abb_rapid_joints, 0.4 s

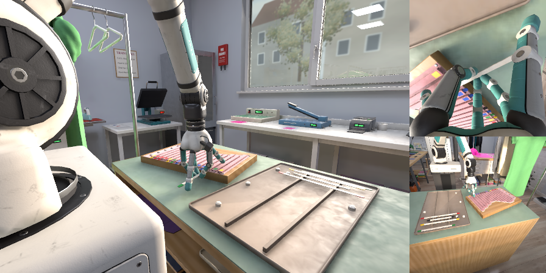R joints -32 31 113 -1 34 -76, 482 266 42, 4 2 -100, -32 95 0, 10, tips 0 -13 147, 104 -34 137, 8 10 147, -8 10 147, -109 -36 133. Torso joints 706. Base. Camera 100 -234 299, 62 75 -21, 77 -64 -2
MoveAbsJ [-32.3,30.9,112.7,-0.7,33.6,-75.8], vmax, fine, tool0;
g_MoveTo 9.6;
Set_thumb [0.0,-12.7,147.0];
Set_index [104.3,-33.7,136.6];
Set_middle [7.7,10.5,147.1];
Set_ring [-7.9,10.1,146.8];
Set_little [-109.1,-35.6,132.7];
Set_torso [706.3];
Set_base [0.0,0.0,0.0];

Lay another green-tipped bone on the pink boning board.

MoveAbsJ [-31.5,33.8,107.6,-0.8,35.6,-76.6], vmax, fine, tool0;
g_MoveTo 0.0;
Set_thumb [0.0,-8.8,145.0];
Set_index [108.5,-34.9,132.4];
Set_middle [6.5,8.4,145.8];
Set_ring [-7.5,8.0,145.7];
Set_little [-109.4,-35.8,132.0];
Set_base [-0.1,0.2,0.0];
